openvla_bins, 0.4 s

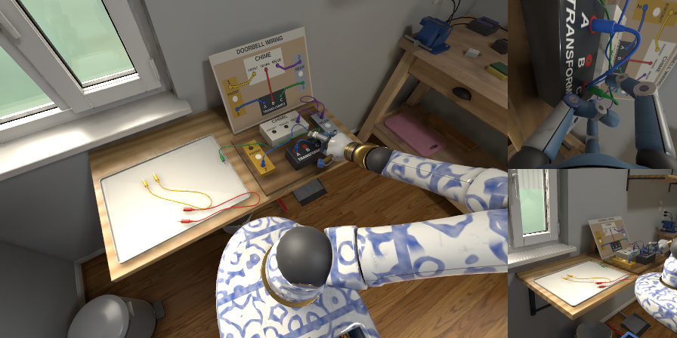R 224 -103 798, -46 -33 83, 7 -94 -33, 44, tips 0 29 102, 27 15 146, -26 15 146. Base. Camera 1538, 0 -55 -84

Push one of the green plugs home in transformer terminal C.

130 131 122 128 128 128 64 128 90 152 130 129 118 126 129 118 128 128 128
